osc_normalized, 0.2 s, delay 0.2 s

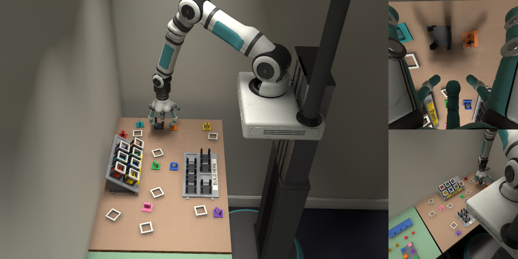R 483 -243 934, 0 1 -100, -58 82 1, 102, tips 0 -119 127, 111 -36 129, 22 30 147, 12 -17 93, -35 -11 147. Base. Camera 361 1299 2219, -1 -76 -65, -100 0 3

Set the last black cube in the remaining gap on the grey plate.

[0.041, -0.086, -0.032, -0.004, -0.001, -0.007, -0.28, 0.000, 0.000, 0.000, 0.000, 0.000, 0.000, 0.000, 0.000, 0.000, 0.000, 0.000, 0.000, 0.000, 0.000, 0.000, 0.000, 0.000, 0.000]
